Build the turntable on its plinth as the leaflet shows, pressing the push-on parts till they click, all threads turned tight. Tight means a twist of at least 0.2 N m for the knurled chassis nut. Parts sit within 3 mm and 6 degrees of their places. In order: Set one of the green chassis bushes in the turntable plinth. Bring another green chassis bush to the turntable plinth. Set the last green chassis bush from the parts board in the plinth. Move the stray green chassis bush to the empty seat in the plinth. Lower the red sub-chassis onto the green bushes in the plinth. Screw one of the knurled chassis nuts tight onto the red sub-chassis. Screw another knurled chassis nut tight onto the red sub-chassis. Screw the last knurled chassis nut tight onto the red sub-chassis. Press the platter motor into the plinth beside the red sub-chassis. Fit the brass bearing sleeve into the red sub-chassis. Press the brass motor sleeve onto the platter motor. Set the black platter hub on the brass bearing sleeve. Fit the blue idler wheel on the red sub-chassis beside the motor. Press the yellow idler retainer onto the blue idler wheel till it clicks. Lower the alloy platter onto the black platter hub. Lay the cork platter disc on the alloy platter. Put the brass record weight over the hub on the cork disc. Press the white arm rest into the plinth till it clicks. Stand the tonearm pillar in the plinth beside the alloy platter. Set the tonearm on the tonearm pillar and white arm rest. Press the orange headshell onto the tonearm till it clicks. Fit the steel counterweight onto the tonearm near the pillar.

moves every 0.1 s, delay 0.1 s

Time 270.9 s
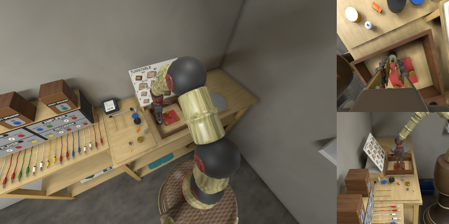C553 R482697384500600500488500599020e514553318

hold
hold
R497490499500500501540
R489482499500501501540
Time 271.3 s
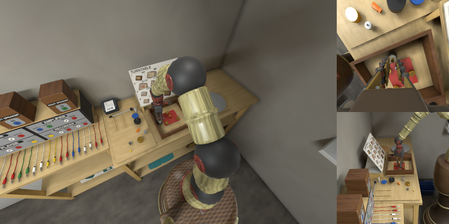C553 R482696384500600500488500599020e514553317

R473482500500508500540
R459489500500515500540
R450496500500518500540
R449500499500518500540
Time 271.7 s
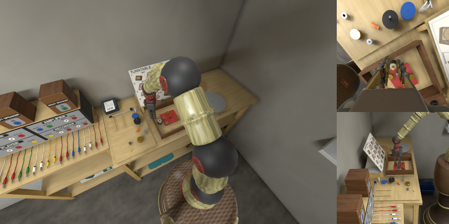C553 R465691384500600500507500600028e507553317

R450502499500519500540
R452504499500519501536
R456508499500516501500
R463510499500512501500
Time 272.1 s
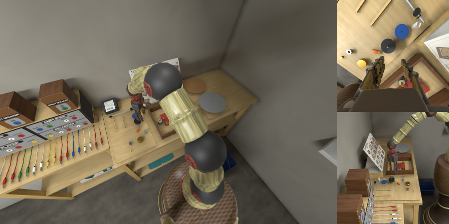C553 R444694383501600500533500594063e495560319

R477511499500507501500
R490510499
R498507500
R501504500
